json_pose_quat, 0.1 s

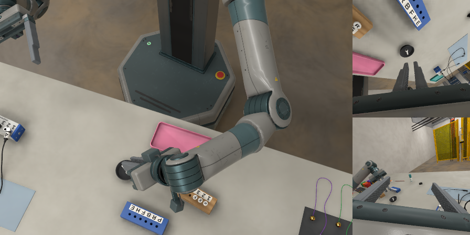R 617 -118 229, 70 71 -7, 63 -67 -39, 128. L 662 240 97, -3 -64 -77, 87 -40 29, 16. Camera 885 521 1102, -36 -22 -91, -48 88 -2
{"right": {"position": [0.617, -0.118, 0.229], "rotation": [0.382, -0.719, -0.140, -0.563], "gripper": 0.128}, "left": {"position": [0.662, 0.240, 0.097], "rotation": [0.285, 0.815, 0.469, -0.185], "gripper": 0.016}}

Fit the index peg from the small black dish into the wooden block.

{"right": {"rotation": [0.383, -0.718, -0.140, -0.564]}, "left": {"position": [0.672, 0.226, 0.084], "rotation": [0.236, 0.783, 0.508, -0.270]}}
